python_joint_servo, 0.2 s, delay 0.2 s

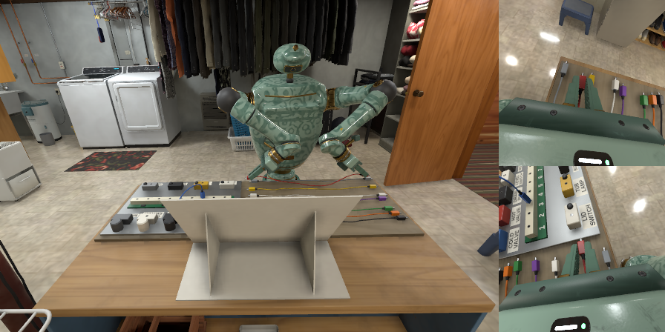R joints 120 16 -130 109 143 -125 47, 426 -232 69, -10 -74 -67, -99 15 -1, 12. L joints 121 15 -131 107 131 -123 35, 476 235 69, 9 75 -66, 100 -7 5, 12. Torso joints 229. Base. Camera 1296 -320 537, -90 8 -43, 11 99 -3
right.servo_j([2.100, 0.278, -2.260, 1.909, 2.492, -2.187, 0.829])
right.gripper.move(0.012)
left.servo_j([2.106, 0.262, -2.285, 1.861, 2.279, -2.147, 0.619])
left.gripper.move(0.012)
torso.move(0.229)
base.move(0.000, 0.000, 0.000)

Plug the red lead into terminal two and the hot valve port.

right.servo_j([2.111, 0.681, -1.941, 1.990, 2.341, -2.053, 0.600])
right.gripper.move(0.000)
left.servo_j([2.166, 0.479, -2.018, 1.893, 2.244, -1.930, 0.660])
left.gripper.move(0.000)
torso.move(0.228)
